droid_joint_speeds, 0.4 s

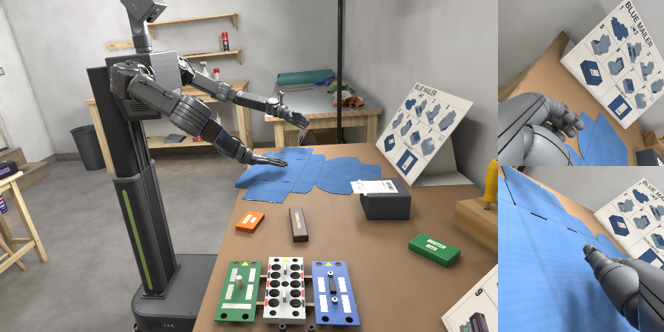R joints 72 35 -122 107 -6 -49 104, 482 -64 856, 22 10 -97, 88 40 24, 23, tips 47 87 62, 22 118 84, 3 128 86, -14 122 82, -34 104 70. L joints 39 50 -55 79 139 -21 25, 619 197 1005, 21 -98 -4, -89 -20 41, 65, tips 13 -1 105, 18 -78 106, 3 -78 105, -10 -79 102, -23 -79 90. Torso joints 814. Base. Camera 619 -1187 1360, -16 91 -38, 99 14 -10

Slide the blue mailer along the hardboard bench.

[-0.06, -0.02, 0.01, -0.06, -0.05, 0.02, 0.02, 0.71, 0.000, 0.000, 0.000, 0.000, 0.000, 0.000, 0.000, 0.000, 0.000, 0.000, 0.000, 0.000, 0.000, 0.000, 0.000, 0.00, 0.00, 0.00, 0.00, 0.00, 0.00, 0.00, 0.19, 0.000, 0.000, 0.000, 0.000, 0.000, 0.000, 0.000, 0.000, 0.000, 0.000, 0.000, 0.000, 0.000, 0.000, 0.000, 0.000, 0.000, 0.000, 0.000]
